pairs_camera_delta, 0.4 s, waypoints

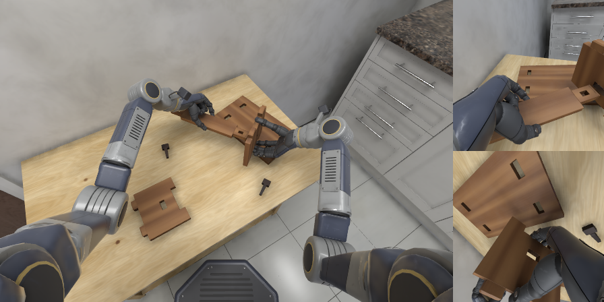R 98 -59 709, -91 -32 25, 3 56 83, 96, tips 15 -13 122, 22 110 122, 4 109 123, -12 110 120, -28 103 103. L -63 -105 753, 46 64 62, -40 77 -49, 29, tips 14 -16 124, 14 -76 125, 6 -45 63, -10 -43 56, -22 -42 51. Base. Head 0 57. Camera 689, 0 -54 -84

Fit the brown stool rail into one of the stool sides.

R: position x=+1 y=+0 z=-2 rotation rx=+0.1 ry=-0.3 rz=-0.4 grip=-3 thumb thumb_x=-1 thumb_y=+30 thumb_z=+3 index index_x=-1 index_y=-29 index_z=+6 middle middle_x=+0 middle_y=-16 middle_z=+2 ring ring_x=+0 ring_y=-10 ring_z=+3 | L: position x=+8 y=+5 z=-3 grip=-15 thumb thumb_x=+2 thumb_y=-38 thumb_z=-11 index index_x=+6 index_y=+37 index_z=-13 middle middle_x=+0 middle_y=+0 middle_z=+0 ring ring_x=+0 ring_y=+0 ring_z=+0 little little_x=+1 little_y=+1 little_z=+1 | base forward=+0 left=+0 turn_left=+0.0
